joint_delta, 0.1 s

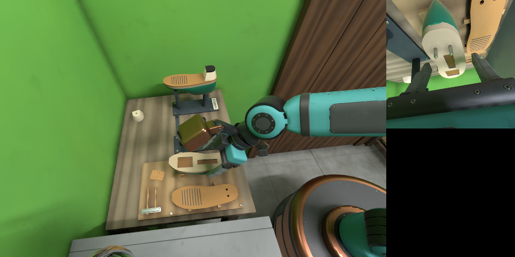R joints 24 -5 121 28 35 -46, 654 -200 90, 58 4 -81, -5 100 1, 80. Camera 682 50 593, 3 -60 -80, -100 3 -6

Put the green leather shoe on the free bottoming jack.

R500507514514482482500
